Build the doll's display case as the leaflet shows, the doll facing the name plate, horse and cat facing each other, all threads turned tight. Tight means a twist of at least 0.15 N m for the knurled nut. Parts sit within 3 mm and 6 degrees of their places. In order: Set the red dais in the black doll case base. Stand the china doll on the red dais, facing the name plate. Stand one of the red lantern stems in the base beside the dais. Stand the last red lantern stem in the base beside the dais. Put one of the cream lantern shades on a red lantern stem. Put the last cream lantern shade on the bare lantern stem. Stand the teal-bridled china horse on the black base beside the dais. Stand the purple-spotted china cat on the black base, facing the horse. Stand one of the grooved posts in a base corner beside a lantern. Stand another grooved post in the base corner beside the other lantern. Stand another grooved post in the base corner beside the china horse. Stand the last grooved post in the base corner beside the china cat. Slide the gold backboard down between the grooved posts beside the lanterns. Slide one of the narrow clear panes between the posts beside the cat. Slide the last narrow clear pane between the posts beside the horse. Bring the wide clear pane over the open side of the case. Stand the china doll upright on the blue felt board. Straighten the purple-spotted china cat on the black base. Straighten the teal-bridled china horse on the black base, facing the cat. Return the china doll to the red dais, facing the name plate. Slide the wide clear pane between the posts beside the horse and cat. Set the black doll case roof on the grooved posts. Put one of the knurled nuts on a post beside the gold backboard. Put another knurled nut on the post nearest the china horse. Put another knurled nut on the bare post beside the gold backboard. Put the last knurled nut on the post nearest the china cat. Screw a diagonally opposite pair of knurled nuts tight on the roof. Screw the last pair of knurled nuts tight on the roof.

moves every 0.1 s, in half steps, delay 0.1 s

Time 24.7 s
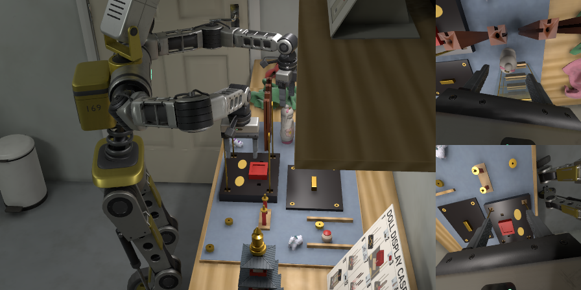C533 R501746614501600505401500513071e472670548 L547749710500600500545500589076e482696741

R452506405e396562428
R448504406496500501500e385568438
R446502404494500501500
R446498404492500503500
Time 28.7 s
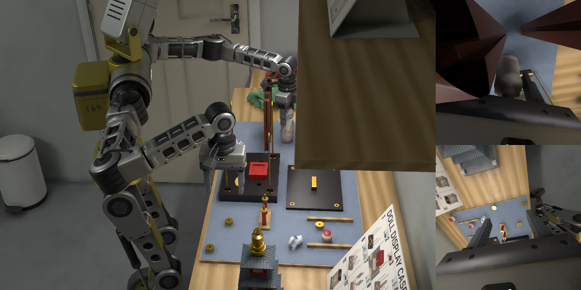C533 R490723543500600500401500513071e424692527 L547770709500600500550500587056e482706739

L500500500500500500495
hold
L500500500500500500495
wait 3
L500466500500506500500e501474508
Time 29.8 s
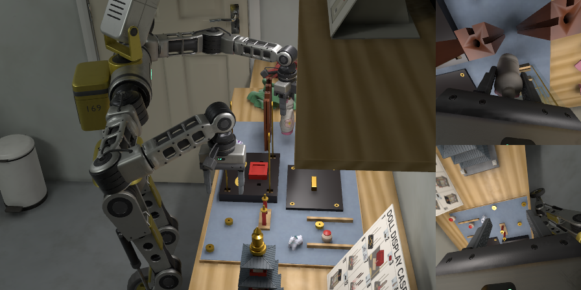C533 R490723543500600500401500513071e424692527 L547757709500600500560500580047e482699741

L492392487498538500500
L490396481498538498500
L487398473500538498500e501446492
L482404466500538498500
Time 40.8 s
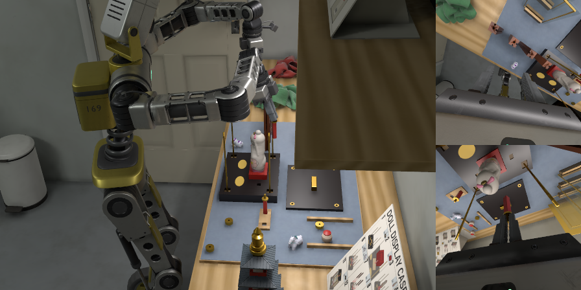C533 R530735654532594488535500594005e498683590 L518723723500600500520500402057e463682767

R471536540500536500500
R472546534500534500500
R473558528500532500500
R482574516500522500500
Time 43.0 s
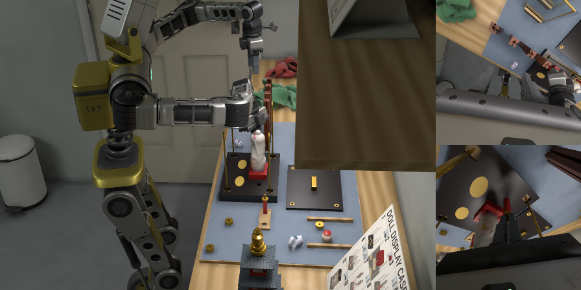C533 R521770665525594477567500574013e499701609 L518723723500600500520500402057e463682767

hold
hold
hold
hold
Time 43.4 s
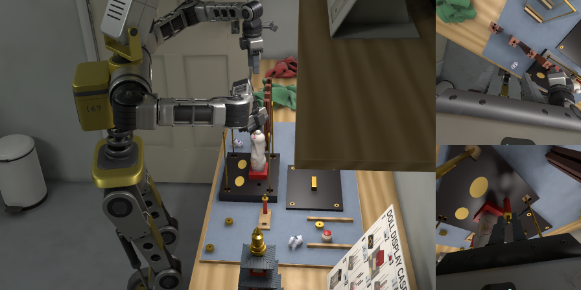C533 R521770665525594477567500574015e499702609 L518723723500600500520500402057e463682767

hold
hold
hold
hold
hold
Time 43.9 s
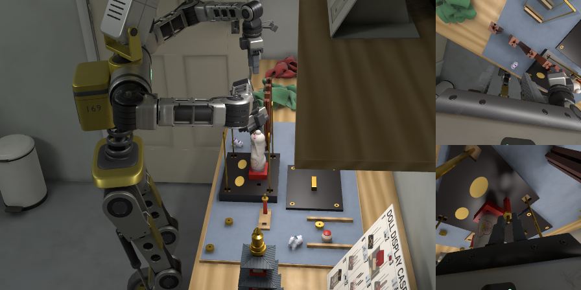C533 R521770665525594477567500574015e499702609 L518723723500600500520500402057e463682767

R500464500
R500428500500498500500
R500406498500488500500
R497398494500476500500
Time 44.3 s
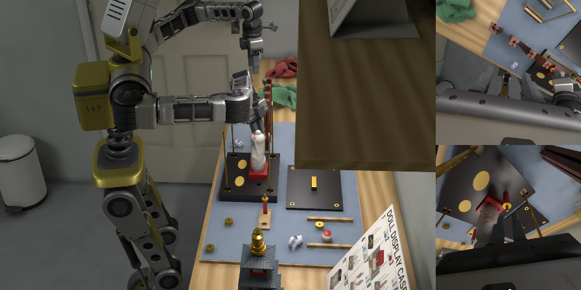C533 R521757665526594478564500577015e499695606 L518723723500600500520500402057e463682767

R492400481500468500500
R485410464500466500503
R480430440500464502500
R478452422500464502500
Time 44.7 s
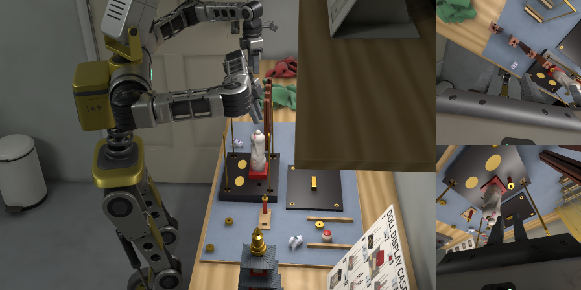C533 R518739659531594485546500589018e499686598 L518723723500600500520500402057e463682767

R480476408500464500503
R485494399500464500505e460494378
R493512398500462502500
R501526399498462502500
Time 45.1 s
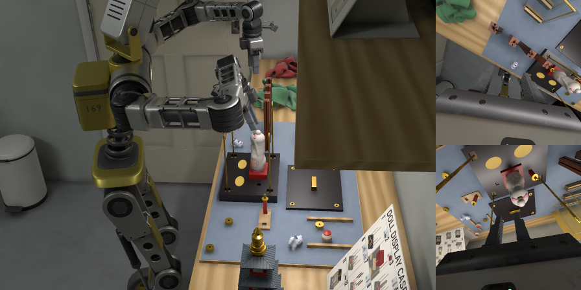C533 R514735636534594496515499599023e490683566 L518723723500600500520500402057e463682767

R508538402498464502500
R512546406500464500500
R515556411500462498500
R516566419498462500503
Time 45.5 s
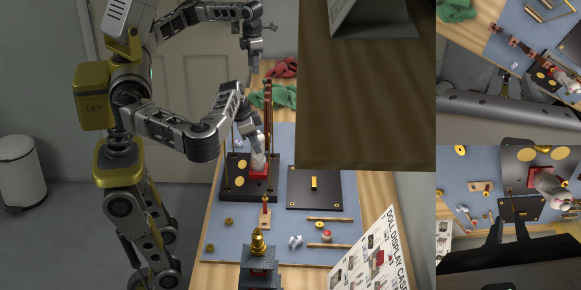C533 R516743617534594504490499600023e478688549 L518723723500600500520500402057e463682767

R516576435498462500500
R514584450500462498500
R508580469500468498500e474516483
R502566486500476500500e491512495
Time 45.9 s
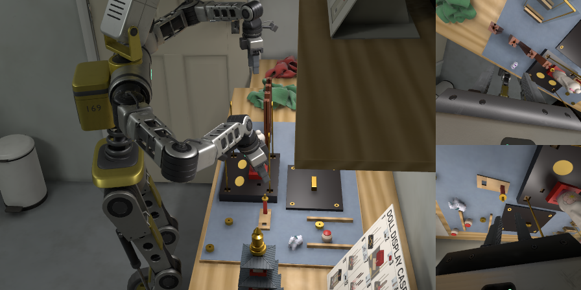C533 R519763604531594514460500592026e463695538 L518723723500600500520500402057e463682767

R501536496500486500500e498506498
R500512498
hold
hold
R500514500
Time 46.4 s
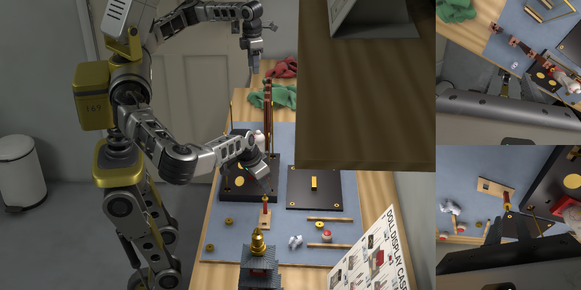C533 R519768603530594516454500589026e463696538 L518723723500600500520500402057e463682767

R500530500
R500536500
R500530502
R500518502
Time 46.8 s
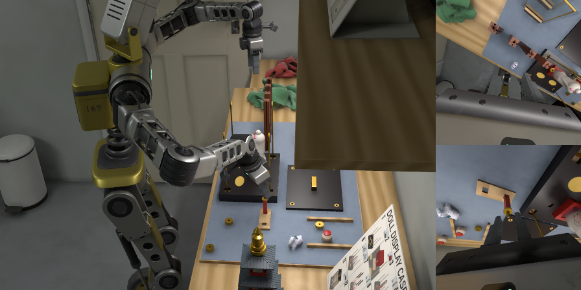C533 R519774603530594516455500589026e464698539 L518723723500600500520500402057e463682767

hold
hold
R498500500500500500474
hold
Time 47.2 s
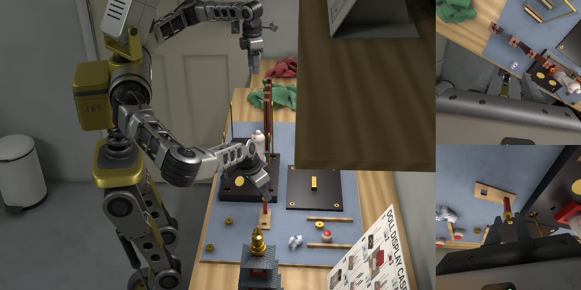C533 R519775603530594515455500589026e464699539 L518723723500600500520500402057e463682767

hold
hold
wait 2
R500470500
R501442504
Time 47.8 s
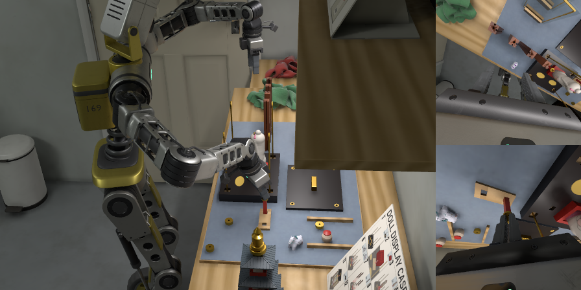C533 R519775603530594515455500589005e464698538 L518723723500600500520500402057e463682767

R496432519
R489434538
R485442558
R485454570e548480532
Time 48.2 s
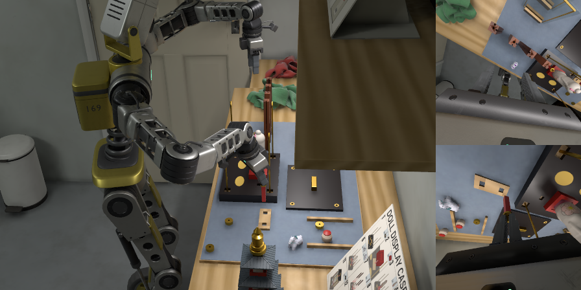C533 R518761607531594515455500589005e464695538 L518723723500600500520500402057e463682767

R487474576e556488543
R493496575e556504547
R499520571e555512554
R506536562
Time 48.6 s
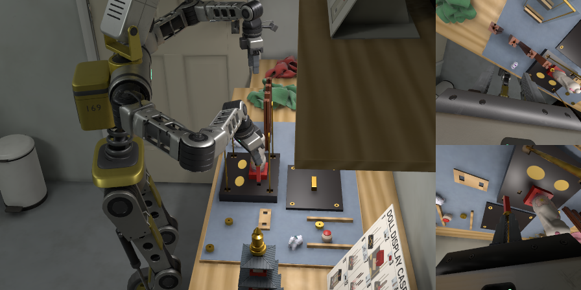C533 R515755623530594515455500589005e476693547 L518723723500600500520500402057e463682767

R505546542
R503548522 L500500500
R501530508502498498500
hold
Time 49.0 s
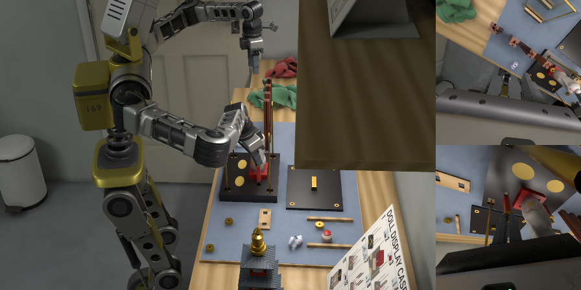C533 R516765633530594515455500589005e484698556 L518723723500600500520500402057e463682767

hold
hold
R498510500
R498518500
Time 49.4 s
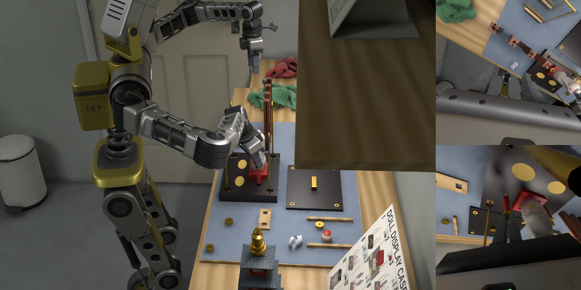C533 R516766633531594516454500589005e483699556 L518723723500600500520500402057e463682767

R498520500
R500518500
R500512500
hold
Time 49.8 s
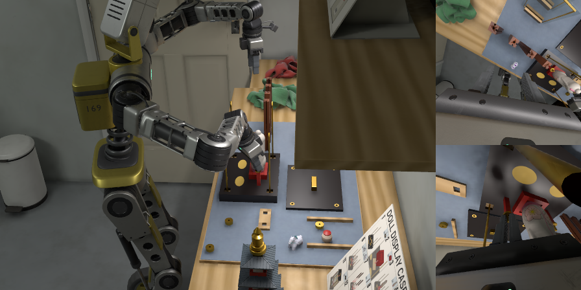C533 R516770633531594516454500589005e483701556 L518723723500600500520500402057e463682767

hold
R500502500500500502510
hold
hold
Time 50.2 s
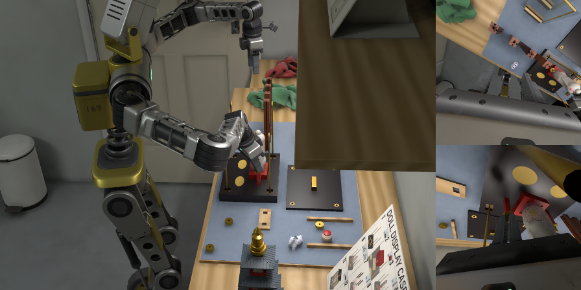C533 R516770633531594516454500589005e483701556 L518723723500600500520500402057e463682767

hold
hold
hold
hold
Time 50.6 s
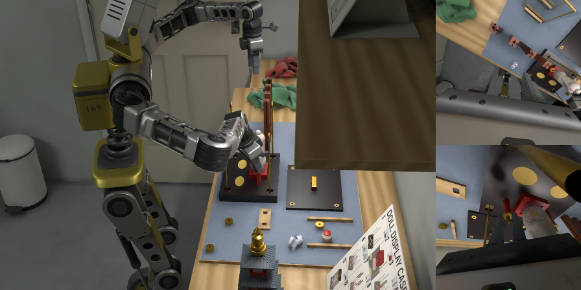C533 R516771633530594516454500589015e483701556 L518723723500600500520500402057e463682767

hold
hold
hold
hold
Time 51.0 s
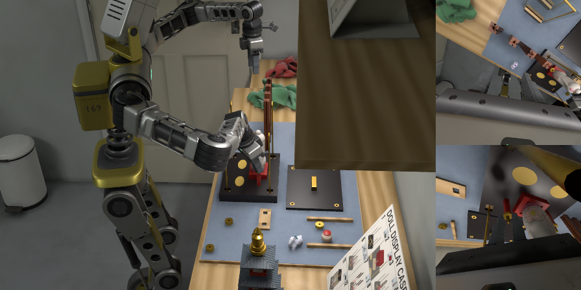C533 R516771633530594516454500589015e483701556 L518723723500600500520500402057e463682767

hold
hold
hold
R500472498500506500500
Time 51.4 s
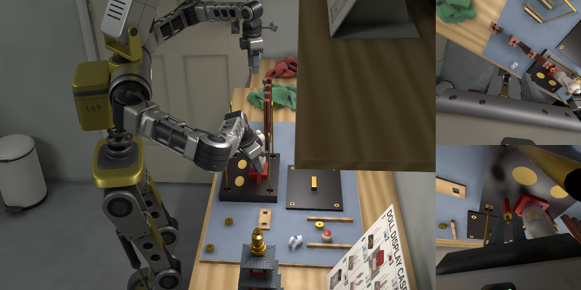C533 R516770633530594516454500589015e483701556 L518723723500600500520500402057e463682767

R502444498500514500500
R501430496498524500500e506464501
R499426496498532500500e509464507
R499424494500536500500e509462511
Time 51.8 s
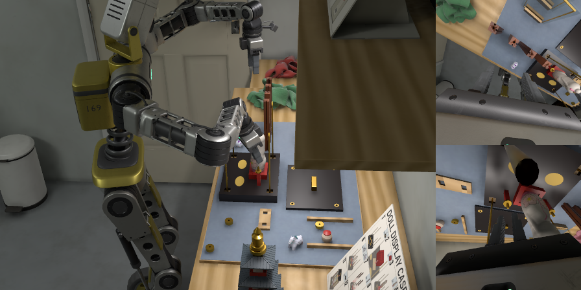C533 R516758633532594511467500594015e484697556 L518723723500600500520500402057e463682767

R499422492500536500500
R501420490500536500500
R500418486500536500505
R503422477500536500500
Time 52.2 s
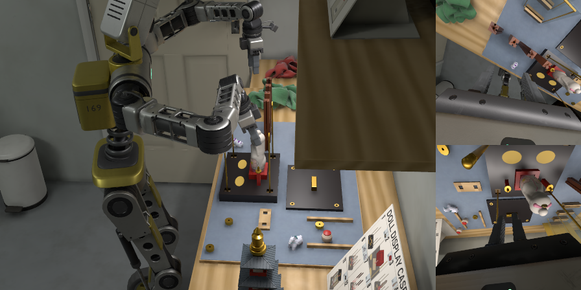C533 R516738630535594501498500600015e486687558 L518723723500600500520500402057e463682767

R510426468500534500511
R523440457498532500500
R538456447498530500516
R559476438500532500500
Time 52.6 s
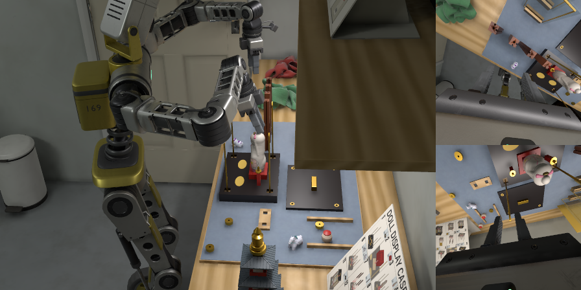C533 R520726623534594493520500598033e484682557 L518723723500600500520500402057e463682767

R572494432500536500505
R574512428500536500500
R572524430500536500504e498506496
R568536433500536498500
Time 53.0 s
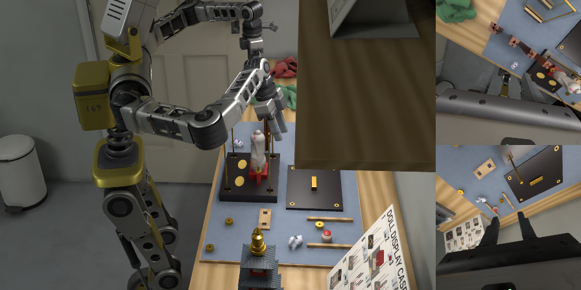C533 R535725608530594485545500589042e482682554 L518723723500600500520500402057e463682767

R562546436498536498503
R555556437498536500500
R549560439500536498503
R543564440500534498500
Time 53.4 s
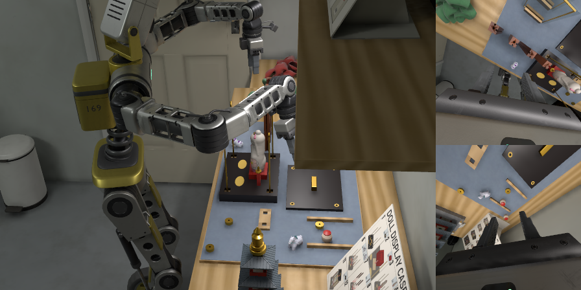C533 R548736593524594476568501573048e483686555 L518723723500600500520500402057e463682767

R539568441500534500500
R535574443500536500500
R532576448500536498500
R526578450500536498500
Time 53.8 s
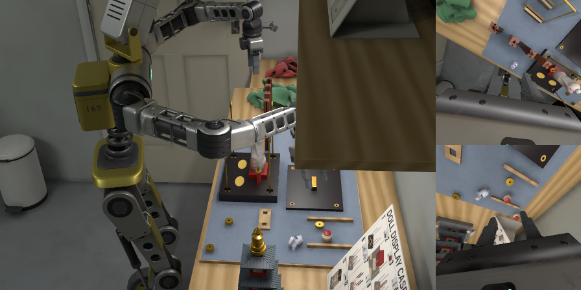C533 R556752580517594471586501551048e485692558 L518723723500600500520500402057e463682767

R523582455500536500500
R519586461500536500500
R516586468500534498500
R509576479500528498500
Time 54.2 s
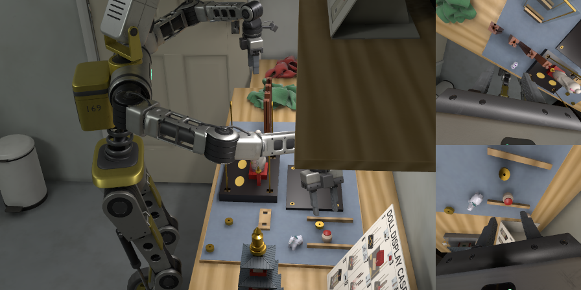C533 R561772569507594467597501523048e490703568 L518723723500600500520500402057e463682767

R503560492500522500500
R502534498500512500500
hold
hold
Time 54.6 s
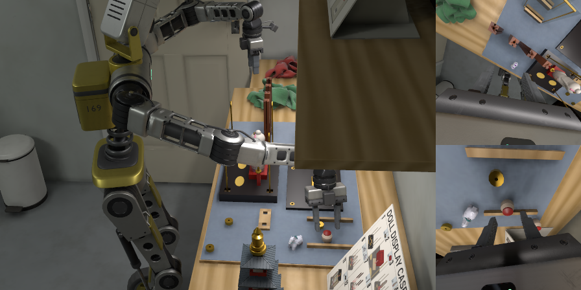C533 R562781568504594466599501512048e492708574 L518723723500600500520500402057e463682767

hold
R500520500
R500540500
R500546502
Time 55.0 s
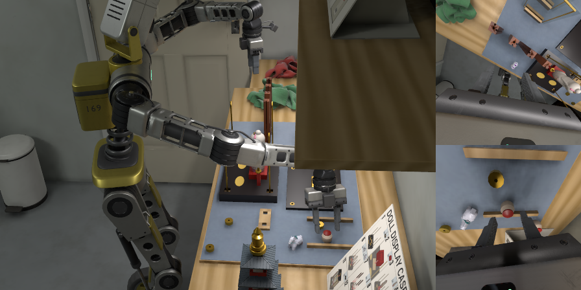C533 R562785568504594466599501512048e492711576 L518723723500600500520500402057e463682767

R500540502
R500524500
hold
hold
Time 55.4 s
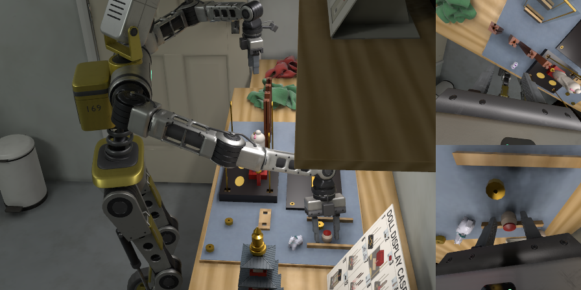C533 R562791568504594466599501512048e493714579 L518723723500600500520500402057e463682767

R500500500500500498496
hold
R500500500500500500496
hold
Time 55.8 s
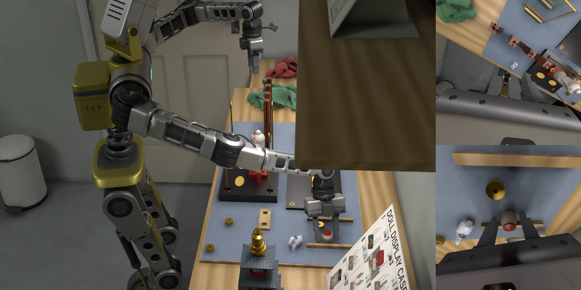C533 R562791568505594466599500512040e492714578 L518723723500600500520500402057e463682767

R500498500500500500496
hold
R500500500500500500496
hold
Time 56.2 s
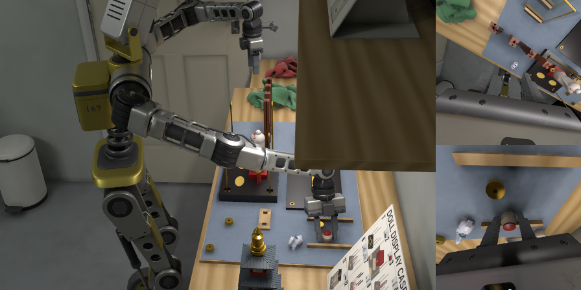C533 R562791568505594466599500512032e492714578 L518723723500600500520500402057e463682767

R500500500500500500496
R500500500
R500500500500500500496
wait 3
R502468500500494500500
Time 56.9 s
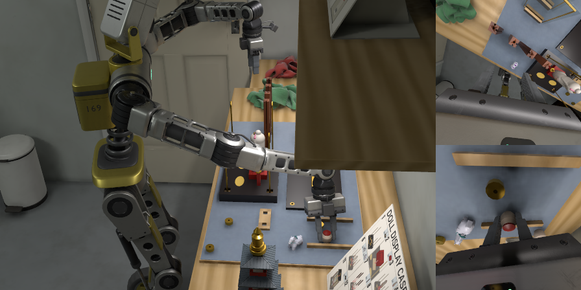C533 R562791568504594466599500512029e492714578 L518723723500600500520500402057e463682767

R502434500500488500500
R498412500500478500500
R497404504500468502500
R495398509500466502500e479440448
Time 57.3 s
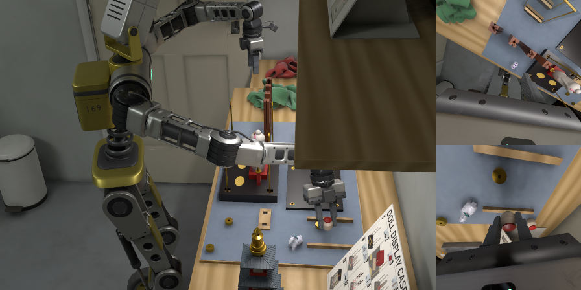C533 R562773568510594467596500529029e489704566 L518723723500600500520500402057e463682767

R491398511500464500500
R484402516500464500500
R478404521500464502500
R471406528500464502500
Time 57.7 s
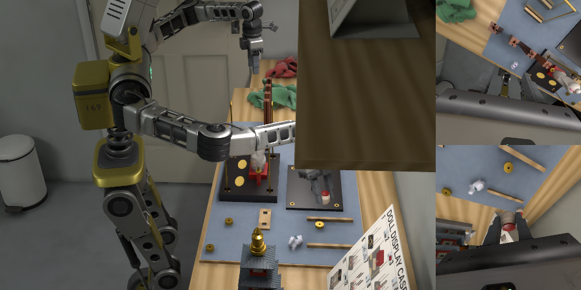C533 R559753571518594470586500551029e485695558 L518723723500600500520500402057e463682767

R464410535500466500500
R455420544500466500500
R448430551500464500500
R443440558500464500500
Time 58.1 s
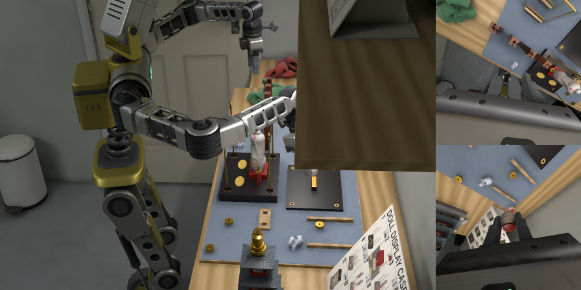C533 R550734580526594476569500573029e479687551 L518723723500600500520500402057e463682767

R440450564500464500500
R436462569500464502500
R437470573500464502500e494482497
R437478573500466500500
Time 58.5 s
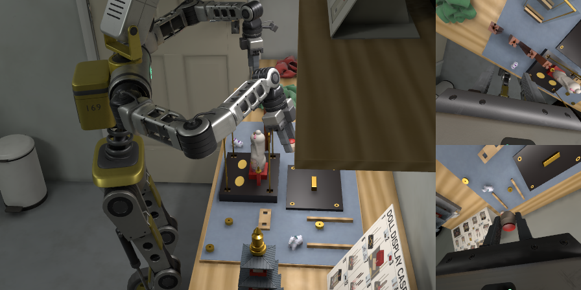C533 R537723594532593484546500589029e475683547 L518723723500600500520500402057e463682767

R437486574500466500500
R441494574500464500500
R445502572500464500500
R450510571502464502500
